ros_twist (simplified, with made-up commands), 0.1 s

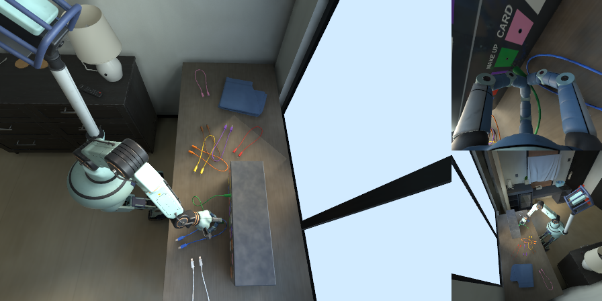R 459 -363 64, 65 -11 -75, -74 12 -66, 1, tips 0 -8 130, 9 2 134, -8 2 134. Base. Camera 411 -524 1208, 13 43 -89, 98 -20 5

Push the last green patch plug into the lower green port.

twist: {linear: {x: 0.032, y: -0.011, z: -0.002}, angular: {x: 0.00, y: 0.00, z: -0.03}}
gripper: {position: 0.000}
thumb: {thumb_x: 0.000, thumb_y: 0.000, thumb_z: 0.000}
index: {index_x: 0.000, index_y: 0.000, index_z: 0.000}
middle: {middle_x: 0.000, middle_y: 0.000, middle_z: 0.000}
cmd_vel: {linear: {x: 0.000, y: 0.000}, angular: {z: 0.00}}
